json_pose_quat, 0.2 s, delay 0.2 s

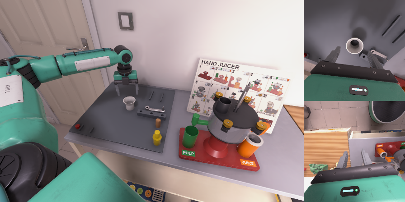R 545 -389 362, 0 0 -100, -50 87 0, 43. L 531 511 120, 0 0 -100, 67 -74 0, 88. Base. Head 36 40. Camera 123 51 565, 62 45 -64, 59 -81 0
{"right": {"position": [0.545, -0.389, 0.362], "rotation": [0.001, 0.257, -0.966, 0.000], "gripper": 0.043}, "left": {"position": [0.531, 0.511, 0.120], "rotation": [0.000, 0.932, 0.361, -0.002], "gripper": 0.088}, "base": [0.000, 0.000, 0.000], "head": [0.630, 0.698]}

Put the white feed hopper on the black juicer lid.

{"left": {"position": [0.531, 0.510, 0.098], "rotation": [-0.001, 0.932, 0.361, 0.000]}, "head": [0.629, 0.698]}
